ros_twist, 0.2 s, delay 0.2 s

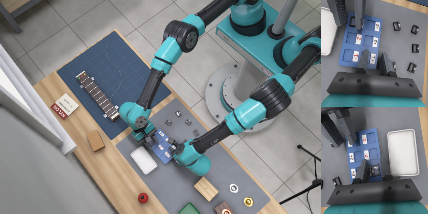R 813 -5 34, 2 66 -75, 100 -3 0, 29. L 749 79 31, -2 -69 -72, -100 3 0, 30. Camera 1003 344 1482, -22 -29 -93, -73 68 -4

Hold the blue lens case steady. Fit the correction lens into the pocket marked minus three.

right_twist: {linear: {x: -0.001, y: -0.002, z: 0.033}, angular: {x: 0.00, y: 0.00, z: 0.00}}
right_gripper: {position: 0.029}
left_twist: {linear: {x: 0.001, y: 0.003, z: 0.032}, angular: {x: 0.00, y: 0.00, z: 0.00}}
left_gripper: {position: 0.030}
